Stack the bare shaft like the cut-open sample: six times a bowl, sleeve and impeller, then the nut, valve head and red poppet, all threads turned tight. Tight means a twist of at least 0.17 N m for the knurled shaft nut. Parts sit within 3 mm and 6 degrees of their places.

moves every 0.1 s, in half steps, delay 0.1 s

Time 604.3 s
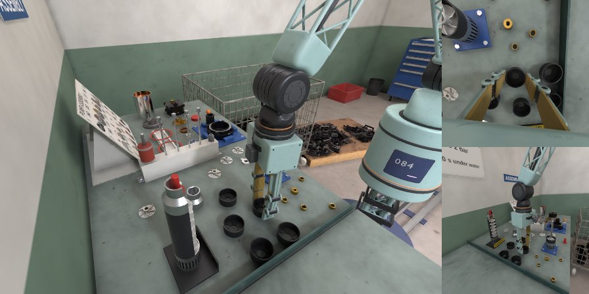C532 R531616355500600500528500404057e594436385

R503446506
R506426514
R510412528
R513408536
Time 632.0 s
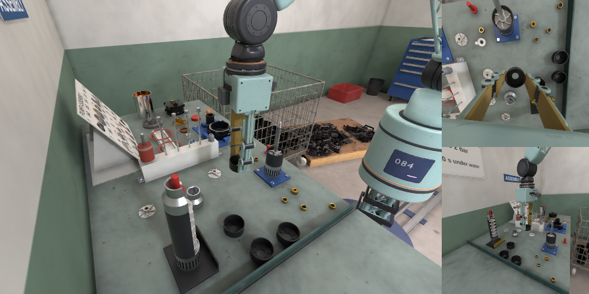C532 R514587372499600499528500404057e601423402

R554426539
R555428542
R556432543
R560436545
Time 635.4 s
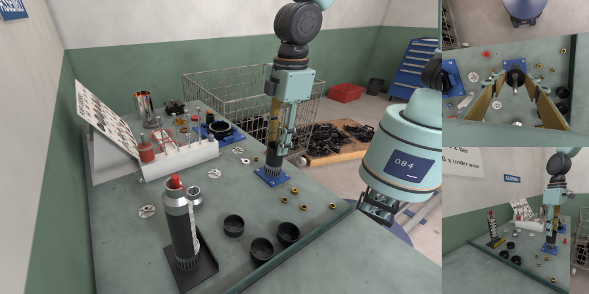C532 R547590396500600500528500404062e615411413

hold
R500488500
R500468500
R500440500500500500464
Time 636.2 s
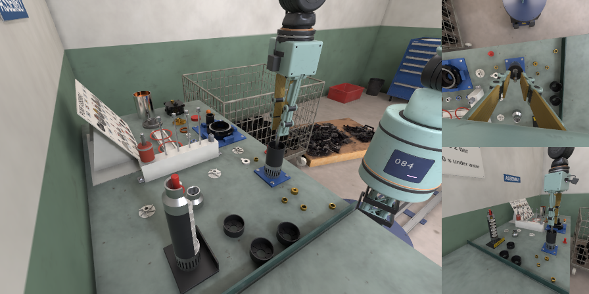C532 R547571396500600500528500404031e626403416

R488412523
R480424539
R475440552
R471468555
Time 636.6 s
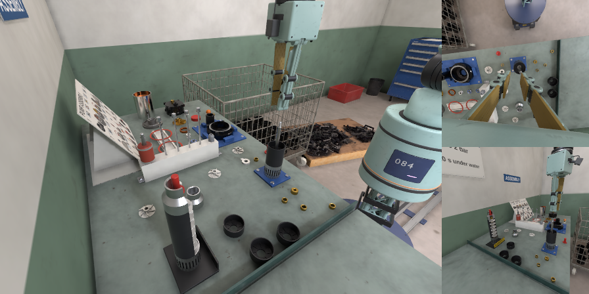C532 R544553402500600499528500404031e636398421

R472500553
R476538546
R479568541
R483590532
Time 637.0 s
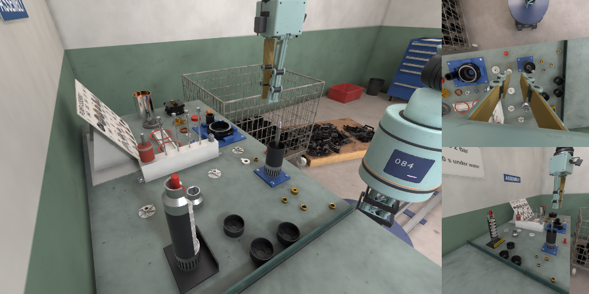C532 R538555412501600499528499404031e633399425

R488600523
R493602517
R494602512
R495602509
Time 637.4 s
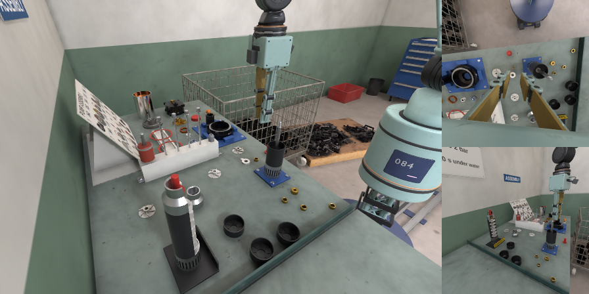C532 R536573417501600499528499404031e619406426

R497602505
R500600504
R501592503
R500576500
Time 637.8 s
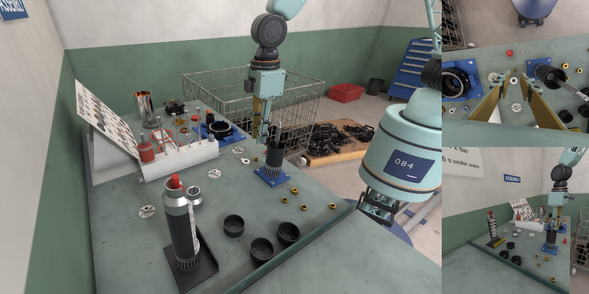C532 R535595418501600500528499404031e605416426

R500556500
R502532501501500503500
R502512501
hold
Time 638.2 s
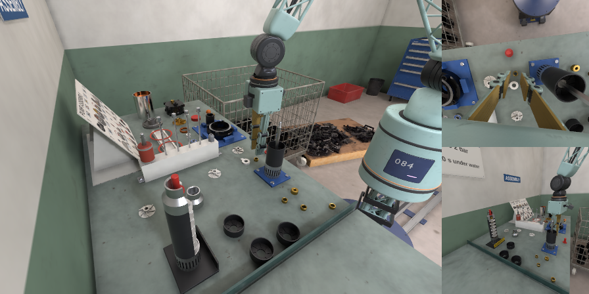C532 R535608418501600500528500404031e597423425

hold
hold
R498516499
R498532499
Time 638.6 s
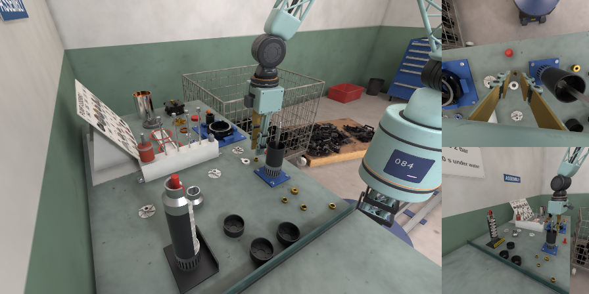C532 R535608418500600500528500404031e597423425

R498542499
R501540498
R500530500
R500518500
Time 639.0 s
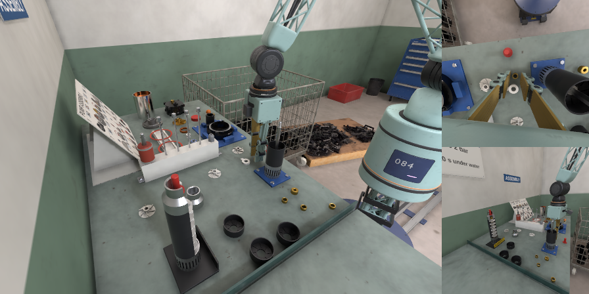C532 R535617418500600500528500404031e592428424

R502506501
hold
hold
R500500500500500500481
hold
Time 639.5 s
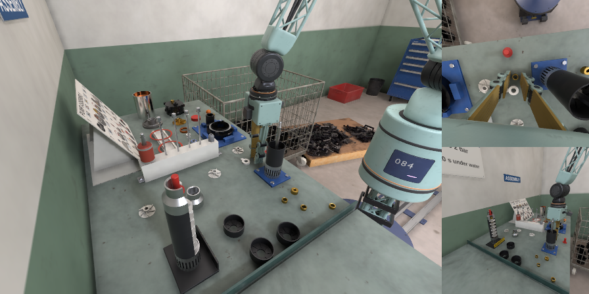C532 R535618418500600500528500404031e590429424

hold
hold
hold
hold
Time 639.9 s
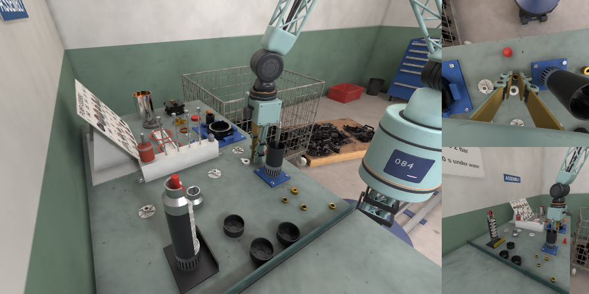C532 R535618418500600500528500404017e590429424

R500496500
R500478500500500500494
R500454500
R500426500
R500408500
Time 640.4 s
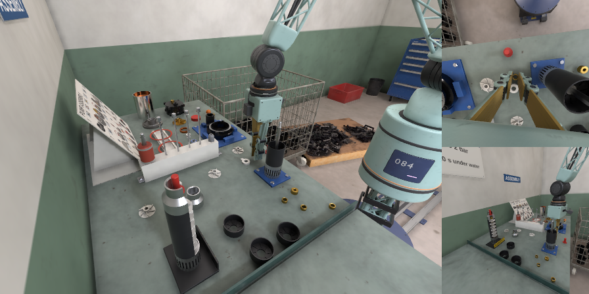C532 R535613418500600500528500404017e593426424

R503398499
R502396496
R503394495
R503394495
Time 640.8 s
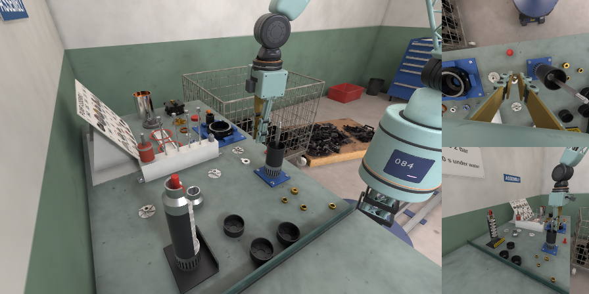C532 R535592418499600500528500404017e608414425

R503394495
R505396491
R506396488
R507396483
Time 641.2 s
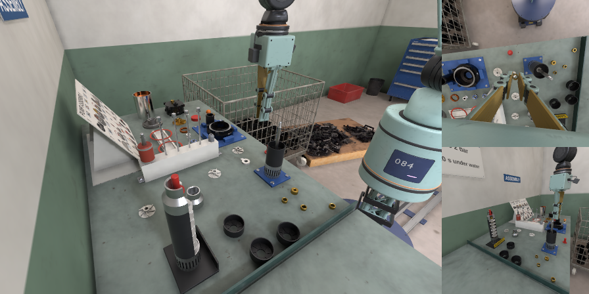C532 R536570416499600500528500404017e622404426

R509400478
R513410471
R519434465
R521464457
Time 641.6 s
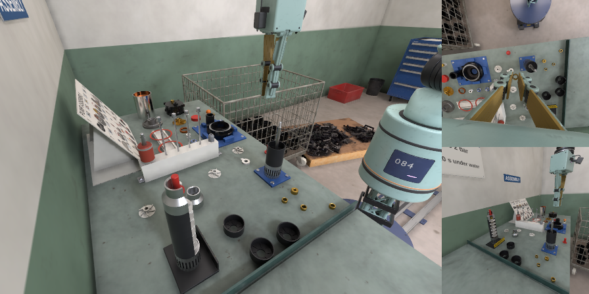C532 R538551413499600500528501404017e635397426

R523506451
R524540449
R521564455
R519572463
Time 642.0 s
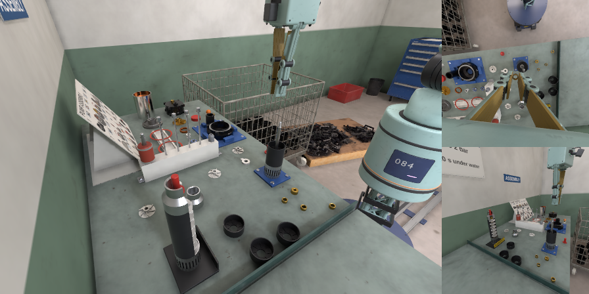C532 R543548402500600501528501404017e638396422

R514562473
R507542486
R503520495
R501508498
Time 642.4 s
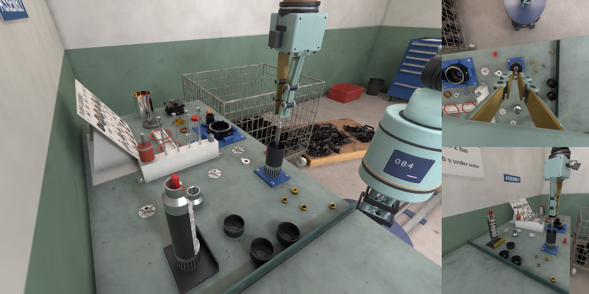C532 R546561396500600501528501404017e633399418

hold
hold
R500510500
R500520500
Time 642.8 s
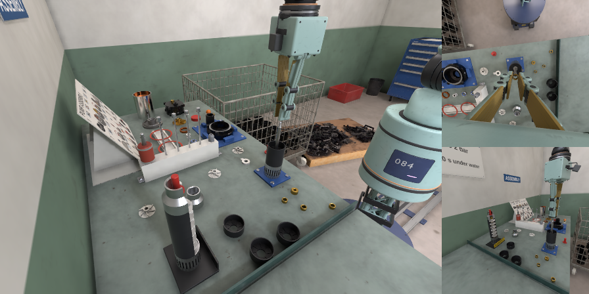C532 R546562396500600500528500404017e633400418

R500526500
R502524501
R500524500
R500526500
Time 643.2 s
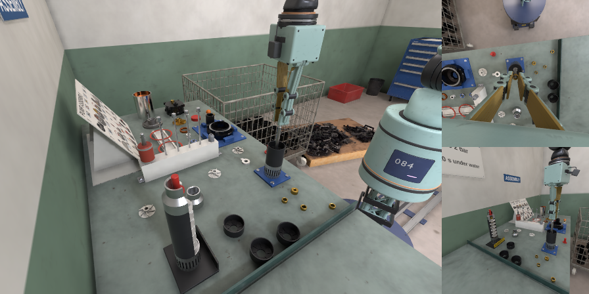C532 R546566396500600500528500404017e630401417

R500530500
R500538500
R500554500
R500566500
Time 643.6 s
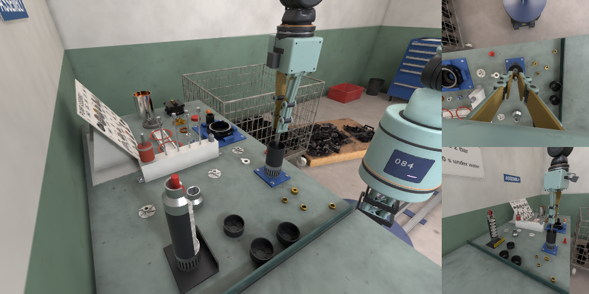C532 R546573396500600500528500404017e626404416

R500560500
R500542500
R500522500
hold
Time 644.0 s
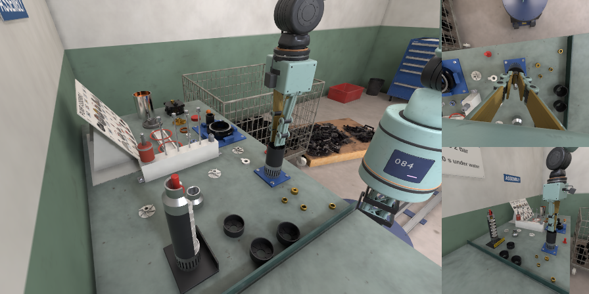C532 R546584396501600500528500404017e618409414

hold
hold
R500500500500500500510
R500500500500500500506
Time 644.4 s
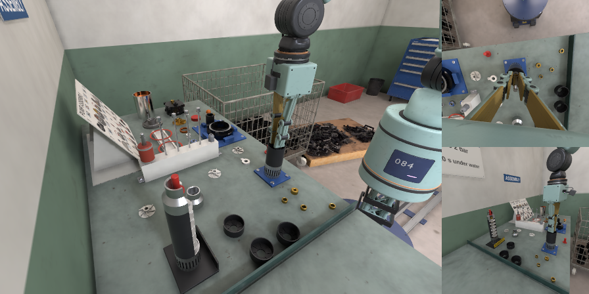C532 R546586396500600500528500404017e617409414

hold
hold
R500496500
R500478500
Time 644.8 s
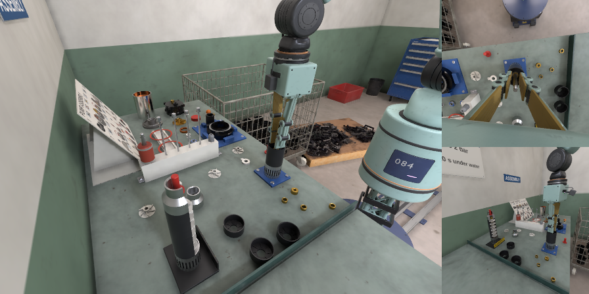C532 R546586396500600500528500404023e617409414

R500454500500500500508
R500428500500494500500
R500412500500490500500
R500410500500488500500
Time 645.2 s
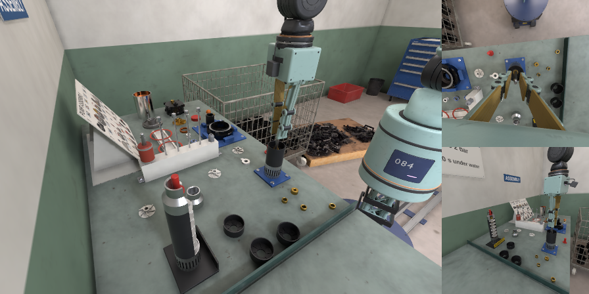C532 R546575396500600500531500405030e623405415

R498420504501488498500
R490446515501490498500
R478472529499492497500
R466506548499492497500
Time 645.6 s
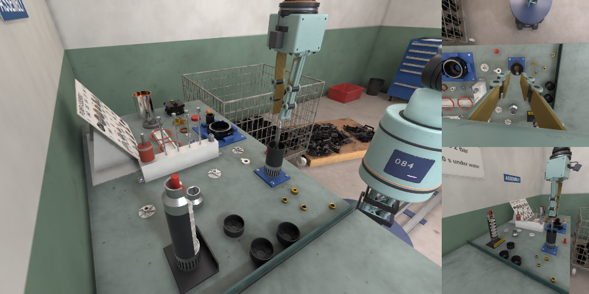C532 R545560398499600500538500407031e633399418

R455530560500490500500
R451552567502486501500
R453560568502486501500
R452568565502486501500
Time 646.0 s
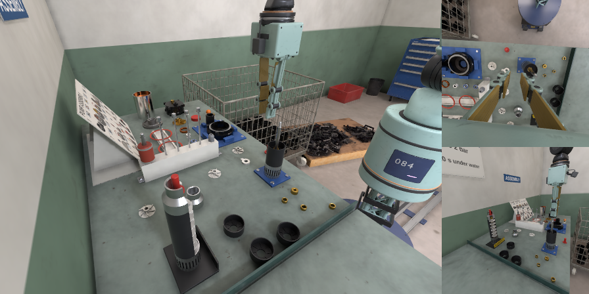C532 R537565409500600499545499410031e625403423

R455572564501486503500
R457576561503486504500
R459580557503486504500
R461584554503486504500
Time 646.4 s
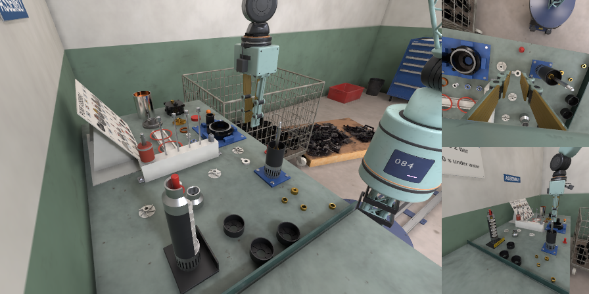C532 R527582424501600499555499416031e610412429

R465586549503486504500
R470584541503486504500
R476580533503488504500
R486564522503492504500
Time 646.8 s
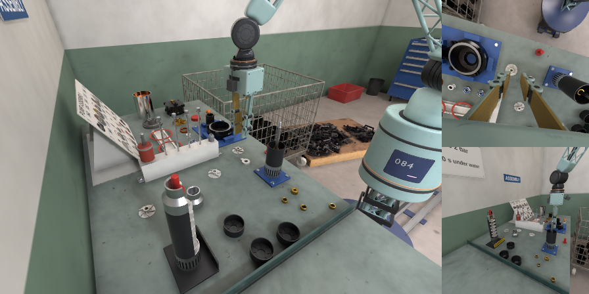C532 R520600434501600499563499422031e596423434

R493546510
R500522500
R500508500501500503500
hold
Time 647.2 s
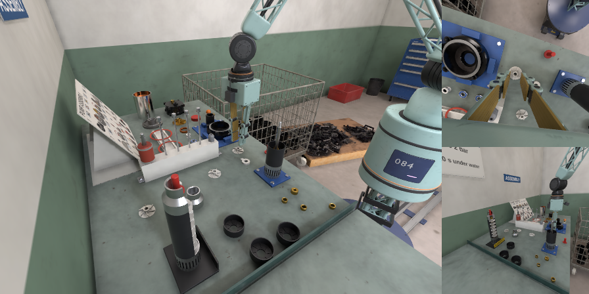C532 R518608436501600500565500424031e589430436

hold
R498516499
R500532500500498500500
R500540500
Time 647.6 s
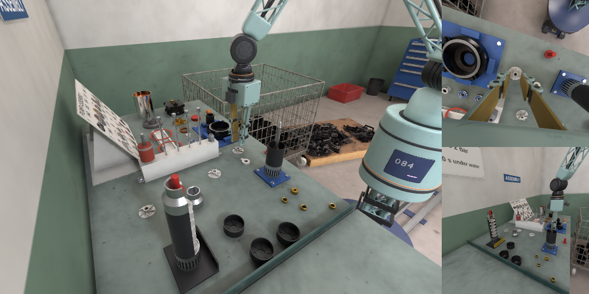C532 R518610436500600500565500424031e589430436

R500534500
R500524500
R500516500
hold
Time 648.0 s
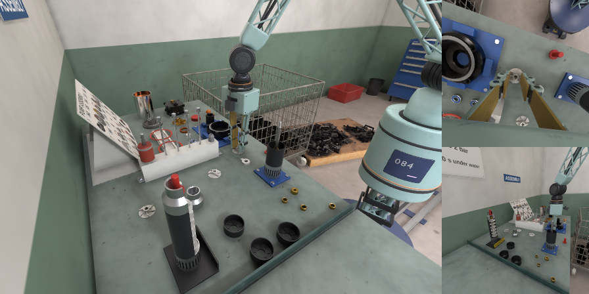C532 R518617436500600500566500425031e585434436

hold
hold
R500500500500500500490
R500500500500500500478
hold
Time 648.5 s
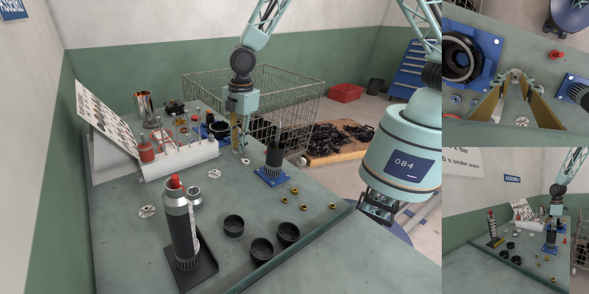C532 R518617436500600500566500425026e584435436

hold
hold
hold
R500496500
R500478500
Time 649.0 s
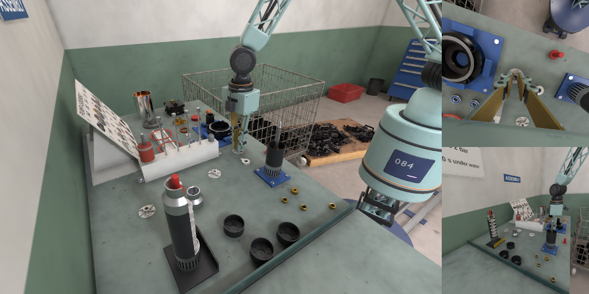C532 R518617436500600500566500425015e584435436

R501456498
R505428494500502500500
R508412489
R515402481501502498500
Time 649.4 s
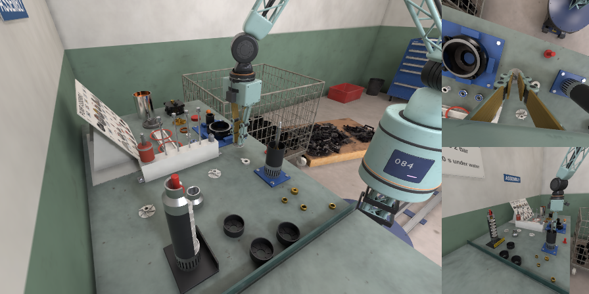C532 R519606435499600500565501424015e590429435

R519404472499504497500
R526408464499504497500
R529412457499504497500
R536416449
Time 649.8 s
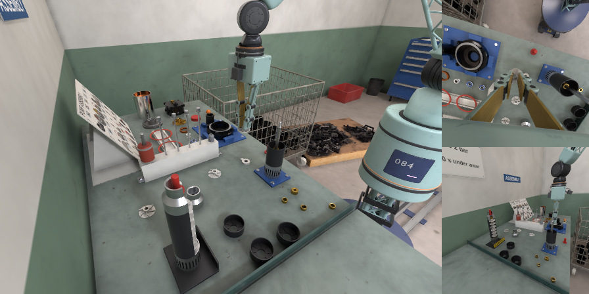C532 R523585429499600500563501422015e604417432

R540420444499504497500
R543426439
R545432436499504497500
R550440431
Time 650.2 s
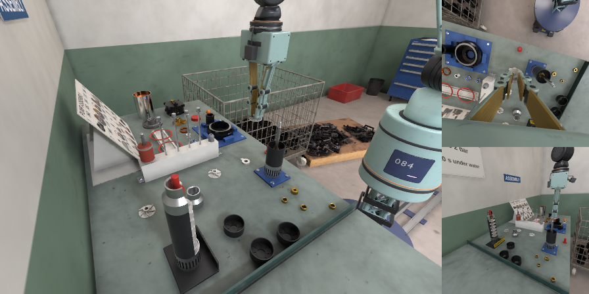C532 R532569416498600500561502421015e619406427

R551448428497502496500
R549464428497502496500
R546480434
R534500452497502496500
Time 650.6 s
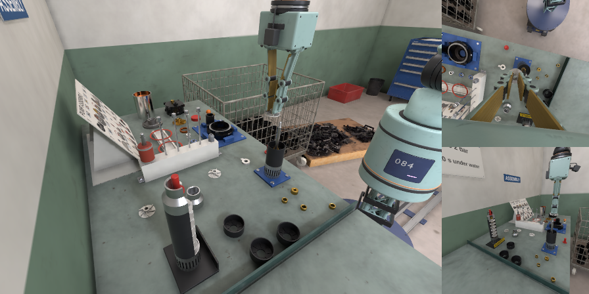C532 R543559401498600501560502420015e632400421

R519516472
R506518488
hold
hold
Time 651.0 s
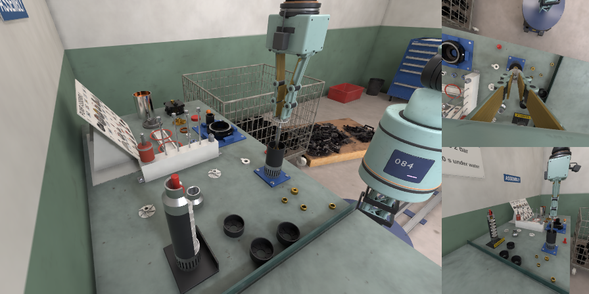C532 R546561396500600500559500419015e634399418

hold
R500510500
R500520500
R500528500
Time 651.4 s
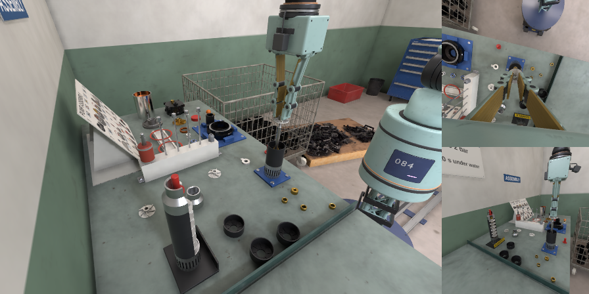C532 R546562396500600500559500419015e633399418

R500526500
R500524500
R500526500
R500532500
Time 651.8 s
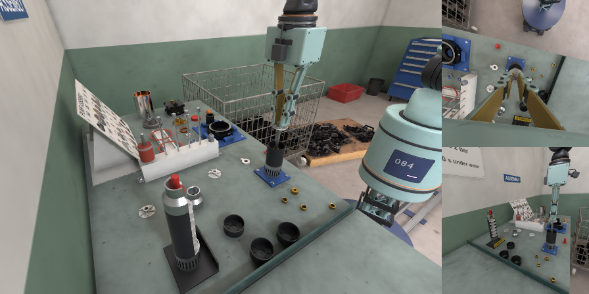C532 R546568396500600500559500419015e630401417

R500538500
R500554500
R500568500
R500566500
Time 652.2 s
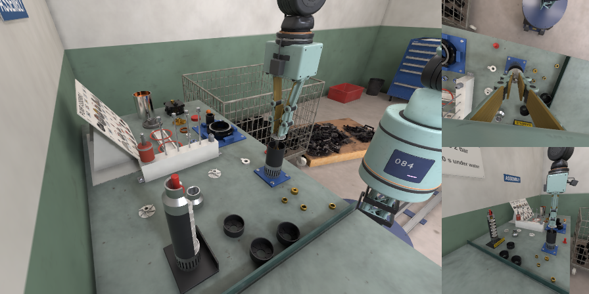C532 R546578396500600500559500419016e624404416

R500546500500500500510
R500522500502500501506
hold
R503500499499500502500
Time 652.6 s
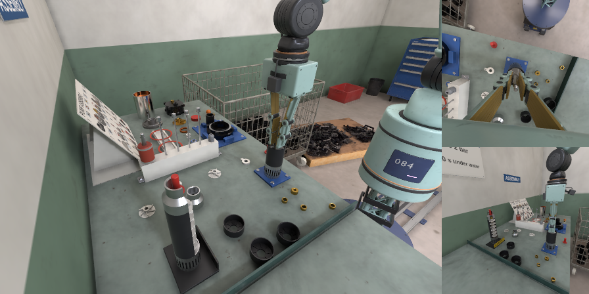C532 R546586396500600500559500419024e617409414

R502498501
R500492500
R498486499500500500491
hold
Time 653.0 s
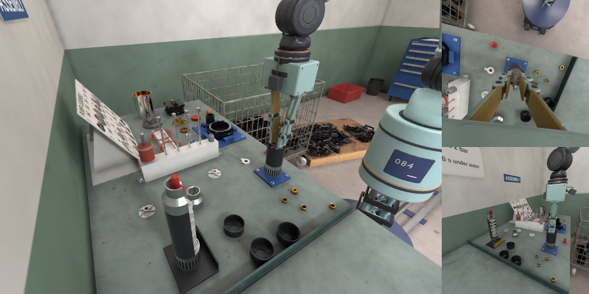C532 R546585396500600500559500419019e618408414

R500496500
R500506500
R500514500
R500518500
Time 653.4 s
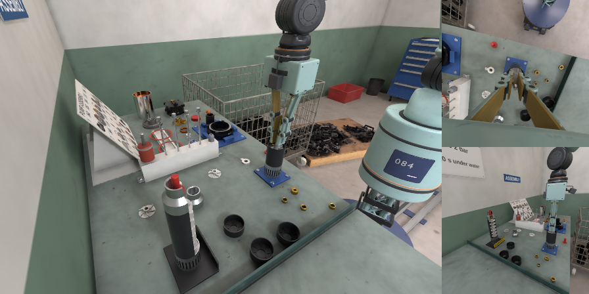C532 R546585396500600500559500419013e618408414

R500516500
hold
R500510500
hold
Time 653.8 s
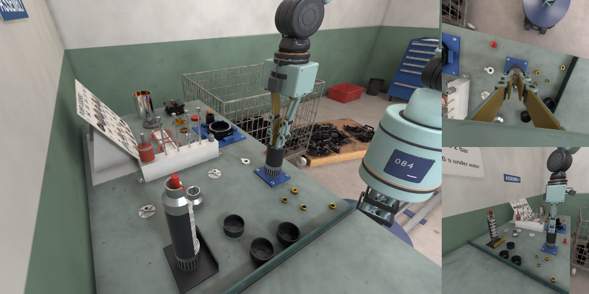C532 R546587396500600500559500419013e617409414

hold
R500486500
R500462500500500500540
R502428501500504500540
R502410501500508500540
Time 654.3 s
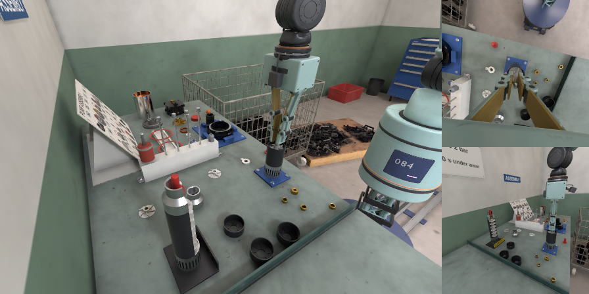C532 R546581396500600500559500419013e619407414

R500406500500508500540
R497414496501508498540
R490438485501508498531
R480466469501506498500
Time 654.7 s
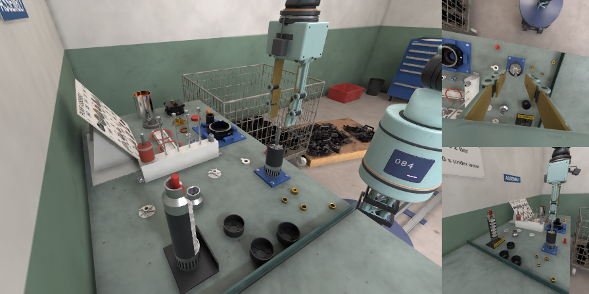C532 R546564396499600500554500416057e632400417

R466498448501506498500
R454522433501508498500
R450540424500510500500
R449548421497510501500
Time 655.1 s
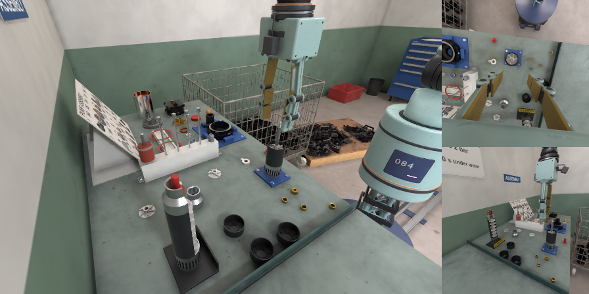C532 R538563384500600501549501413074e627403412

R450554424497510501500
R449560426497510501500
R451564425498510504500
R452564428498510504500
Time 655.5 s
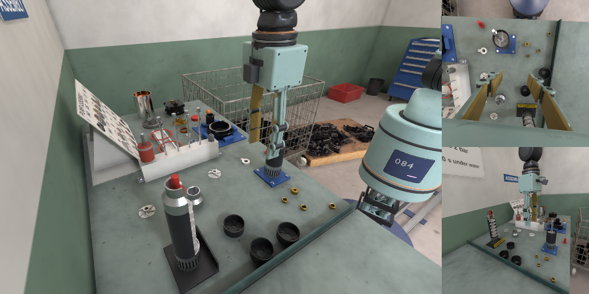C532 R529573370502600501543500410074e613414401

R454566428498510504500
R455568431495510504500
R457570432495510504500
R456572437496510503500
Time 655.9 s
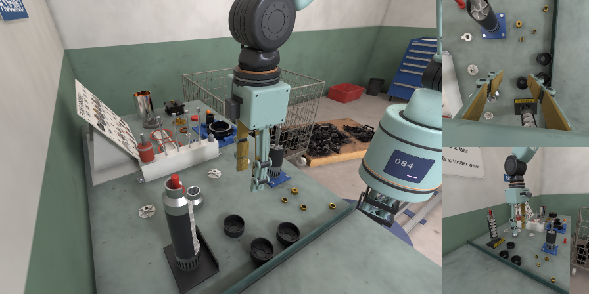C532 R518588353501600501535501406074e601427390

R459574440498510504500
R467570451497510505500
R479558467
R487542482
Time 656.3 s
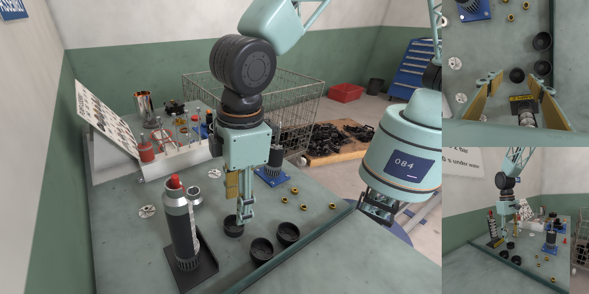C532 R510603342501600501528501404074e591441381

R495522493
hold
hold
hold
